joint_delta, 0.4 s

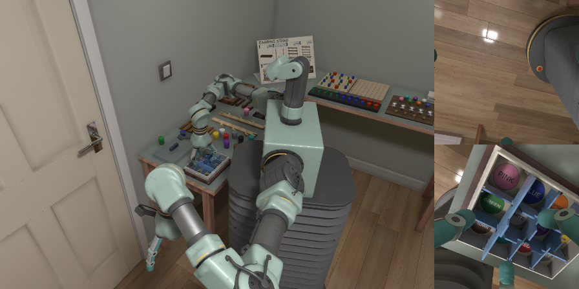R joints 82 48 -89 130 -132 108 -17, 375 -195 77, 0 0 -100, -44 -90 0, 72, tips 0 -44 147, 38 22 146, -38 22 146. L joints 133 82 -105 126 -121 138 -75, 306 403 265, 0 0 -100, 35 -94 0, 142, tips 0 82 147, 71 -41 147, -71 -41 147. Torso joints 334. Base. Camera 107 863 966, 15 -79 -60, -99 -17 -2

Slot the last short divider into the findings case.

R510473503482508507496501t500500500i500500500m500500500 B500500500
